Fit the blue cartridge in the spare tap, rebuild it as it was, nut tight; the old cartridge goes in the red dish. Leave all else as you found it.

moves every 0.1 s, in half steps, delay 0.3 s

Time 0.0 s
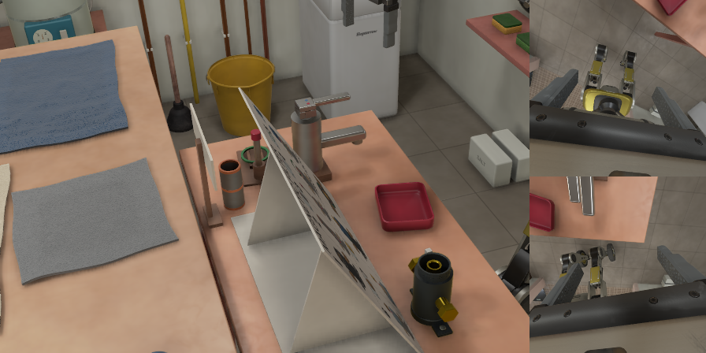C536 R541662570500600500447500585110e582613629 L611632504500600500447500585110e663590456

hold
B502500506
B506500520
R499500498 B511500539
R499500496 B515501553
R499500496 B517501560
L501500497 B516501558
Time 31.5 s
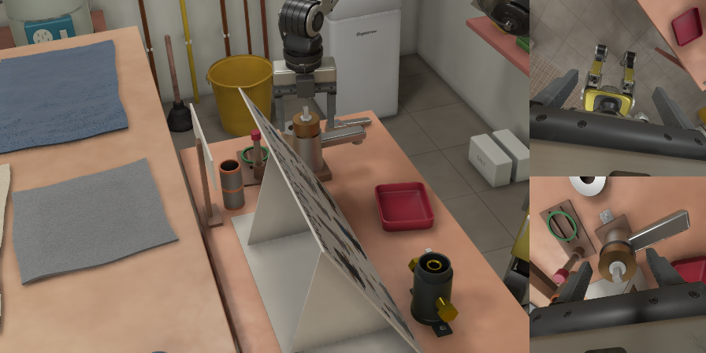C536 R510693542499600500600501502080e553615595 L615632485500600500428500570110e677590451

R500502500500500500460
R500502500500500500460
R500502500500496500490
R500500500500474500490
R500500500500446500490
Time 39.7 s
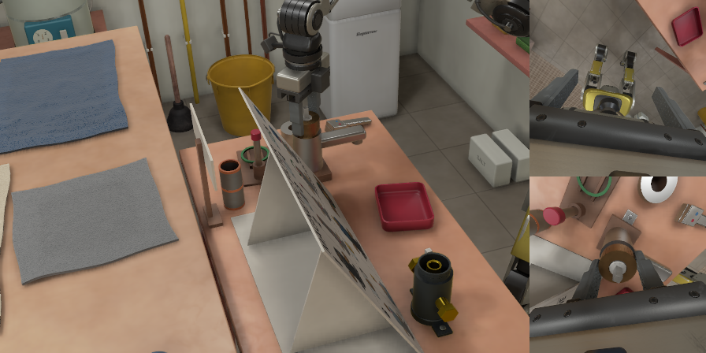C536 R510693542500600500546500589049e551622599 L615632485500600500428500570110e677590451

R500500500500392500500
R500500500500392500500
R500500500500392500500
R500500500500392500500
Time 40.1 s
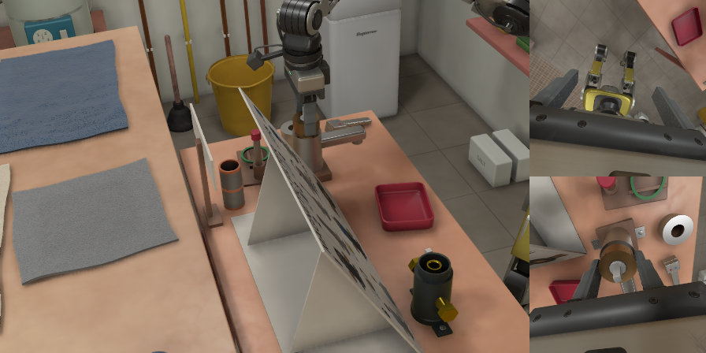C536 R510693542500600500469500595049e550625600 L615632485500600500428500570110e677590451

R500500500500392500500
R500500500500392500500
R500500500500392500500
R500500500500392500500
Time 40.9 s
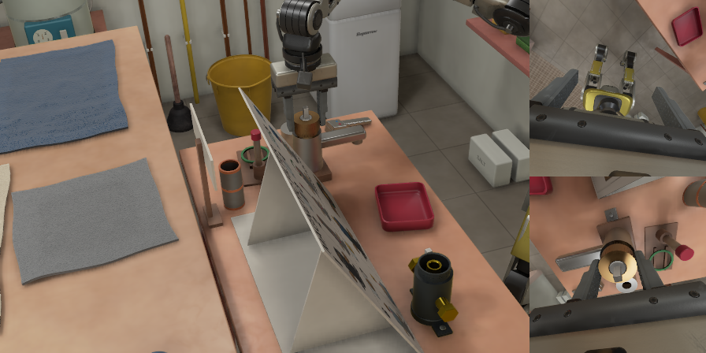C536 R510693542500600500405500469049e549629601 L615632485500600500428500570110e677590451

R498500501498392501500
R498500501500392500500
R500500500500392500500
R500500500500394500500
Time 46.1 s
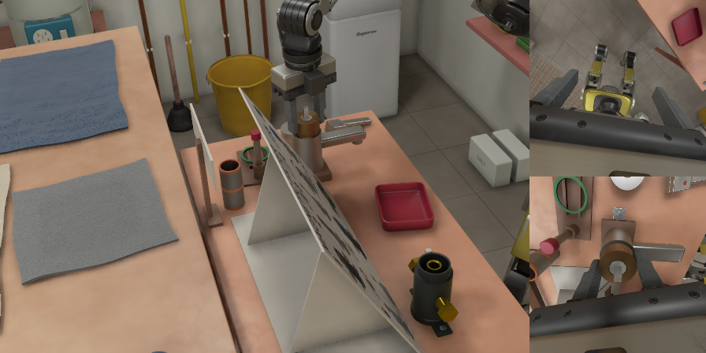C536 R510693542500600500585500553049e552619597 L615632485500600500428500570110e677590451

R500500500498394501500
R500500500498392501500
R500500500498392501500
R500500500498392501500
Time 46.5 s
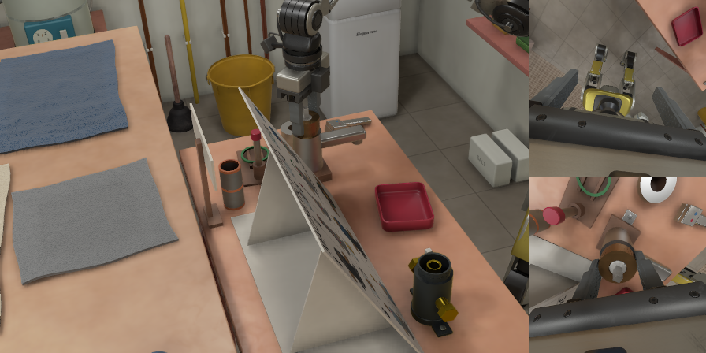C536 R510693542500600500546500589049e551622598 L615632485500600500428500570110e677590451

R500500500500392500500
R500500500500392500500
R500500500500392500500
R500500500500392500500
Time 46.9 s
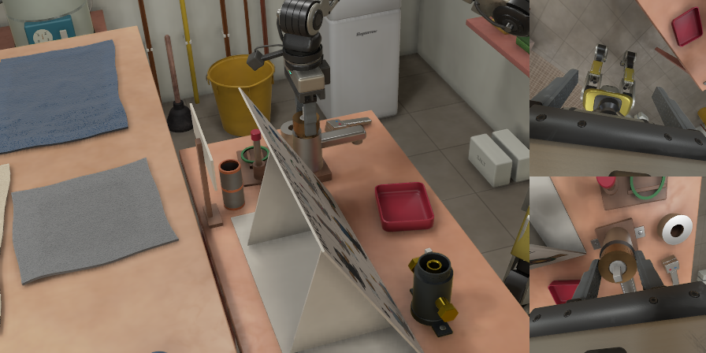C536 R510693542500600500469500595049e550625600 L615632485500600500428500570110e677590451

R500500500500392500500
R500500500500392500500
R500500500500392500500
R500500500500392500500
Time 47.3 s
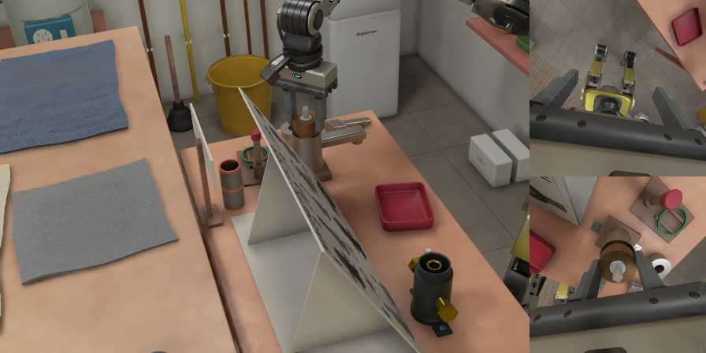C536 R510693542500600500411500545049e550627601 L615632485500600500428500570110e677590451

R500500500500392500500
R500500500500392500500
R500500500500392500500
R500500500500392500500
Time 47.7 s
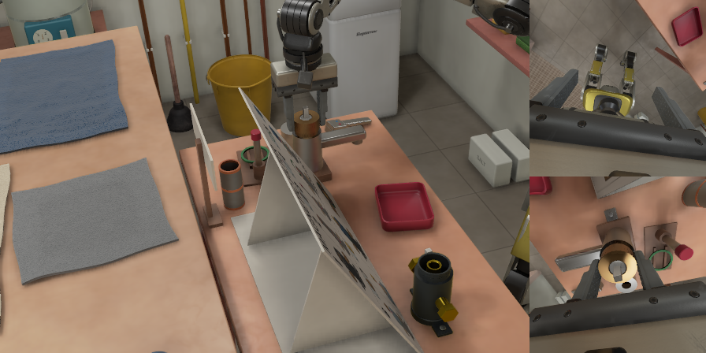C536 R510693542500600500405500469049e549629601 L615632485500600500428500570110e677590451

R500500500500392500500
R500500500500392500500
R500500500500392500500
R500500500500394500500
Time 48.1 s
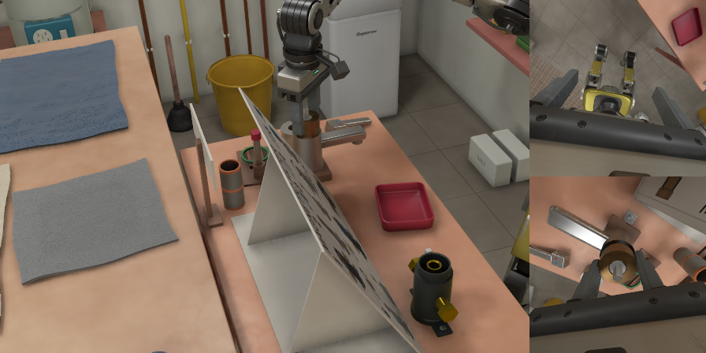C536 R510693542500600500456500410049e549631602 L615632485500600500428500570110e677590451

R500500500500410500500e498510501
R500500500500430500500
R500500500500460500500
hold
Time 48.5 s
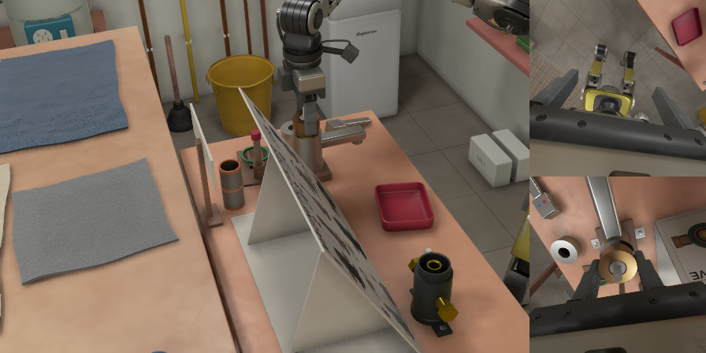C536 R510693542500600500532500405049e549632602 L615632485500600500428500570110e677590451

R500500500500498500500
hold
R500500500500500500517
R500500500500504500500
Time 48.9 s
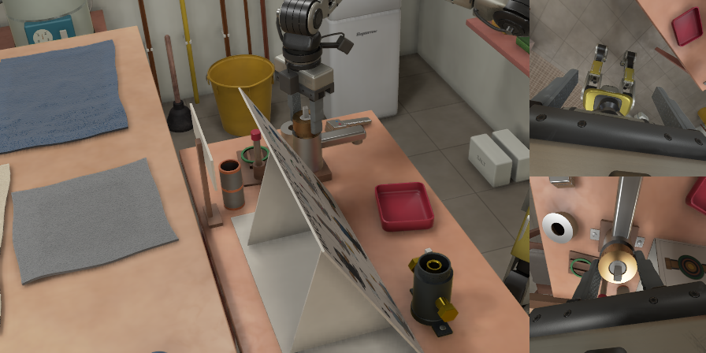C536 R510693542500600500561500421049e549633602 L615632485500600500428500570110e677591451

R500500500500510500500
R500498500500524500500
R500498500500544500500
R500500500500572500500
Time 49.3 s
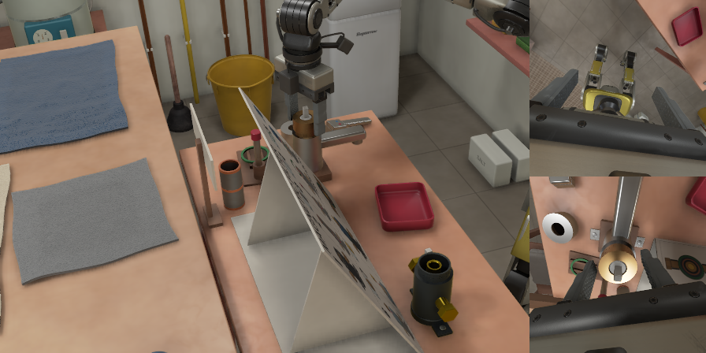C536 R510693542500600500560500420066e549633602 L615632485500600500428500570110e677591451

R500502500500594500500
R500500500500606500500
R500500500500608500500
R500500500500608500500
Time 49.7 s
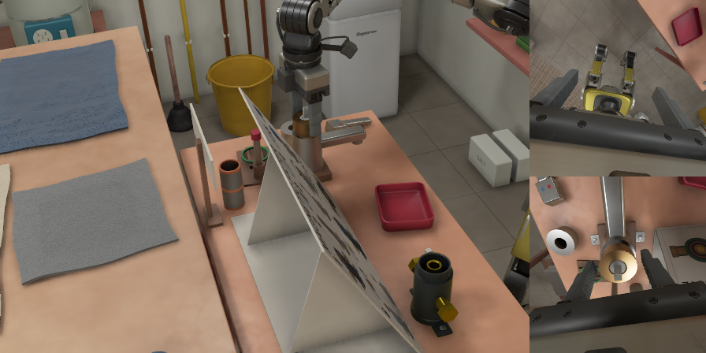C536 R510692542500600500532500405066e549632602 L615632485500600500428500570110e677591451

R500500500500608500500e499498498
R500500500500608500500
R500500500499608498500
R500500500499610498500
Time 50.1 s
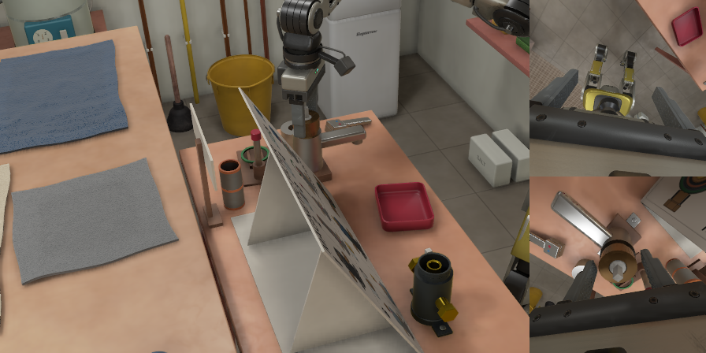C536 R510692542500600500456500410066e549631602 L615632485500600500428500570110e677591451

R500500500500610500500
R500500500500608500500
R500500500500608500500
R500500500500608500500
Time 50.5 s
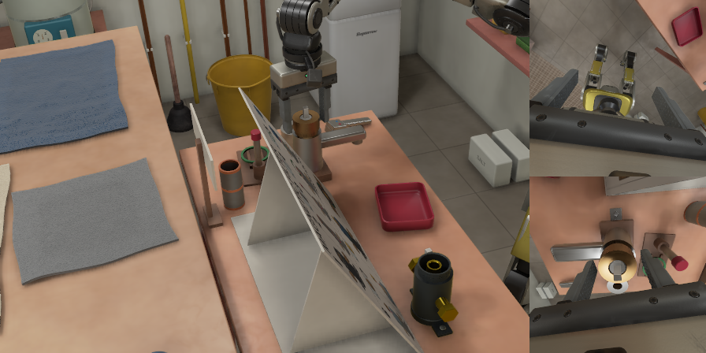C536 R509692542500600500405500469066e549630602 L615632485500600500428500570110e677590451

R500500500500608500500
R500500500500608500500
R500500500499608498500
R500500500499608498500e501494497
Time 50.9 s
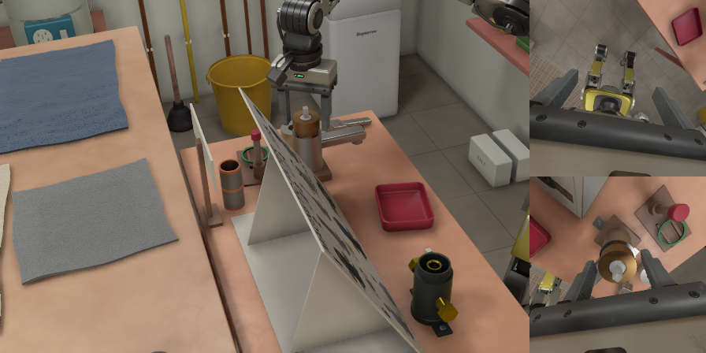C536 R509692542500600500411500546066e550627601 L615632485500600500428500570110e677590451

R500500500500610500500
R500500500500610500500
R500500500500608500500
R500498500500608500500
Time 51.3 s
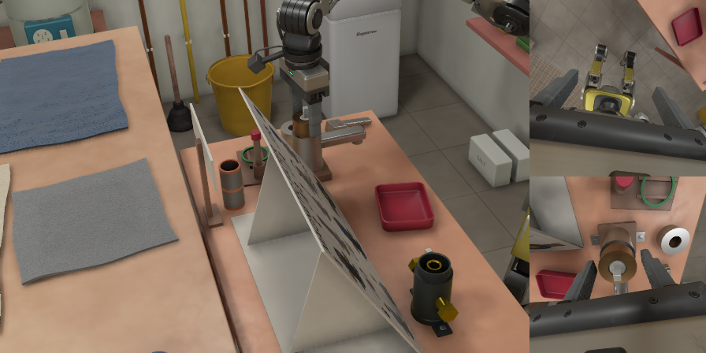C536 R509692542500600500470500595066e550625600 L615632485500600500428500570110e677590451

R500500500500606500500
R500500500500590500500
R500500500500570500500
R500500500500540500500
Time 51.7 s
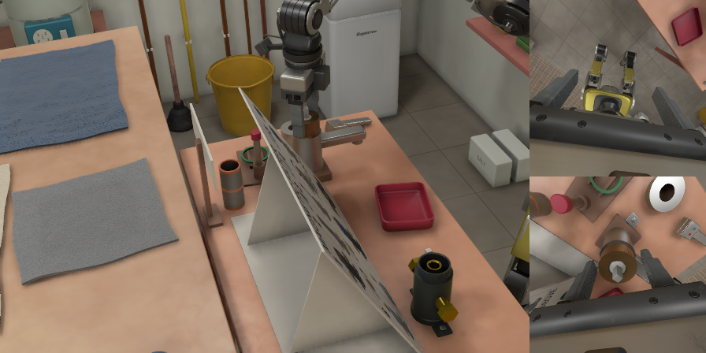C536 R510692542500600500548500588066e551622599 L615632485500600500428500570110e677590451

hold
R500500500500502500500
hold
hold
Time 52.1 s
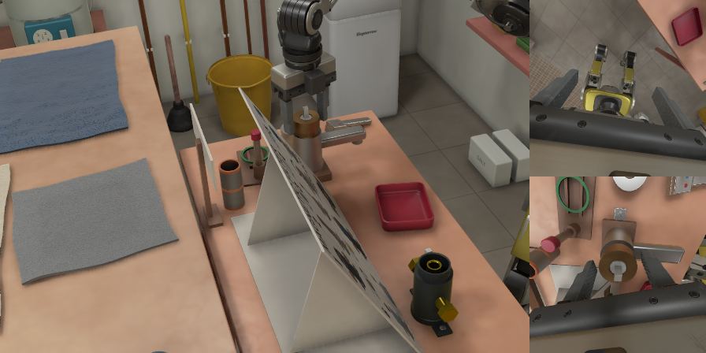C536 R509692542500600500585500553066e552619597 L615632485500600500428500570110e677590451

R500500500500500500460
R500500500500500500460
R500500500500500500460
R500500500500500500490
R500500500500494500490
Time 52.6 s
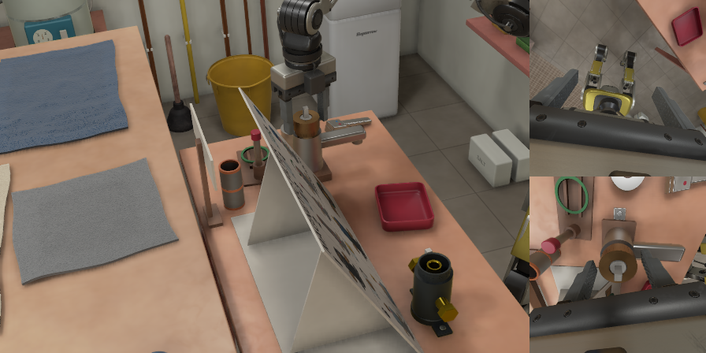C536 R509692542500600500585500552054e552619597 L615632485500600500428500570110e677590451

R500500500500472500490
R500500500500448500500
R500500500500422500500
R500500500500402500500
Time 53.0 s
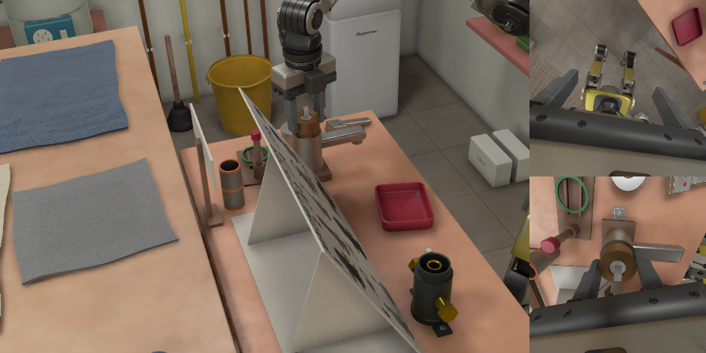C536 R510692542500600500583500555048e552619597 L615632485500600500428500570110e677590451

R500500500500394500500
R500500500500392500500
R500498500500392500500
R500498500500392500500
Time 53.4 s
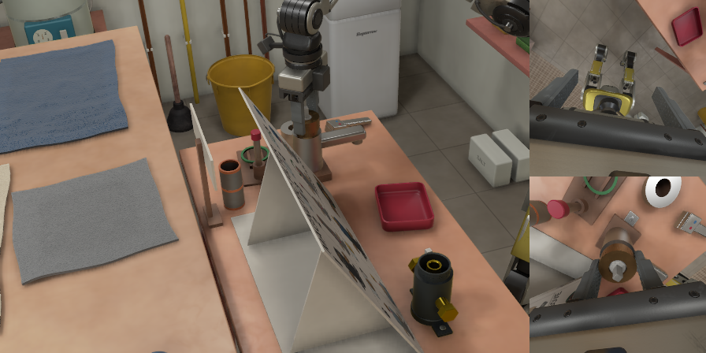C536 R510692542500600500537500593048e551622599 L615632485500600500428500570110e677590451

R500498500500392500500
R500498500500392500500
R500498500500392500500
R500498500500392500500
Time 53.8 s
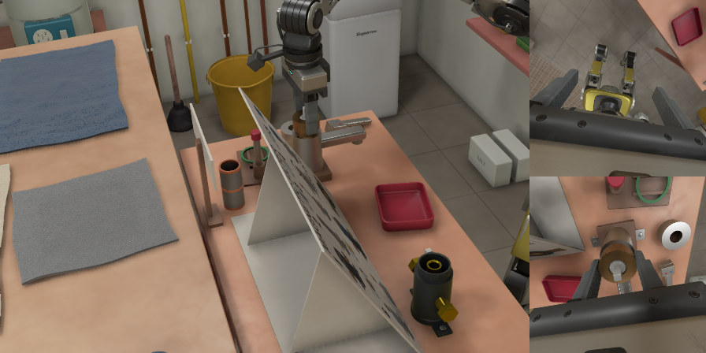C536 R510692542500600500460500592048e550625600 L615632485500600500428500570110e677590451

R500498500500392500500
R500498500500392500500
R500498500500392500500
R500496500500392500500
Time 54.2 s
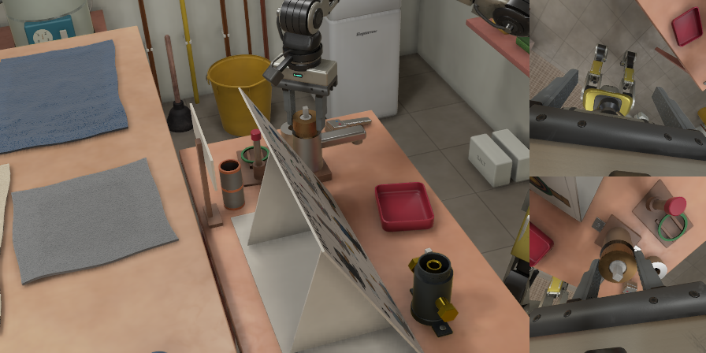C536 R510692542500600500407500536048e550628601 L615632485500600500428500570110e677590451

R500496500500392500500
R500496500500392500500
R500496500500392500500
R500496500500392500500
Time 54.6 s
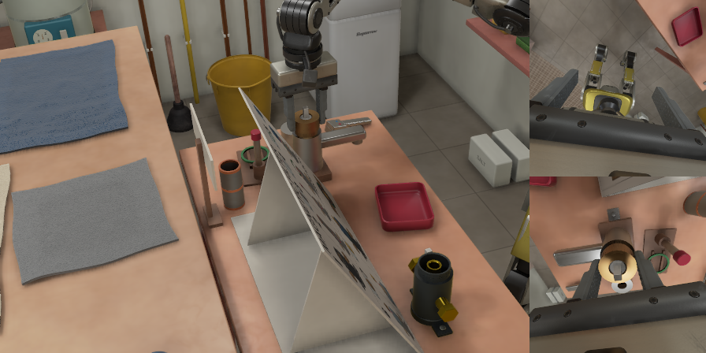C536 R510692542500600500409500459048e549630601 L615632485500600500428500570110e677590451

R500496500500392500500
R500496500500392500500
R500496500500392500500
R500500500500394500500
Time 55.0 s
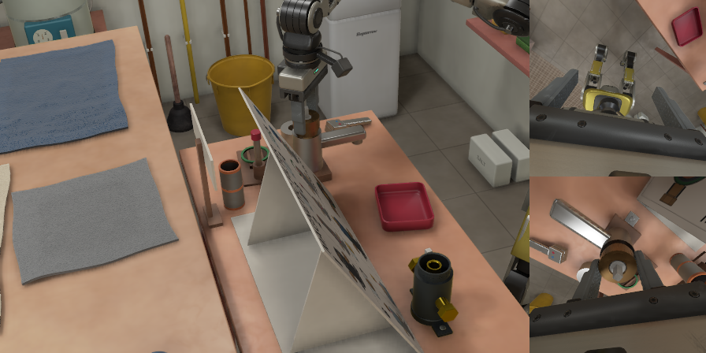C536 R510692542500600500465500406048e549631602 L615632485500600500428500570110e677590451

R500500500500410500500
R500500500500430500500
R501500502500460500500
hold
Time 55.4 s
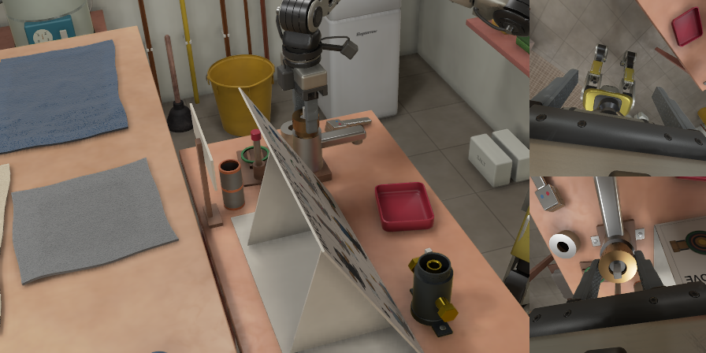C536 R509691542500600500540500408048e549632602 L615632485500600500428500570110e677590451

R500500500500498500500
hold
R500496500
R500478500
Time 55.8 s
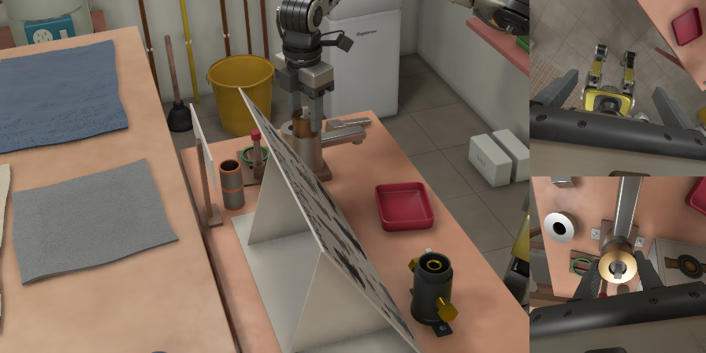C536 R509692542500600500561500421048e549632602 L615632485500600500428500570110e677590451

R500456500
R502442499500502500500
R508438499500508500500e504488500
R535442495500524500500
R564454494500536500500
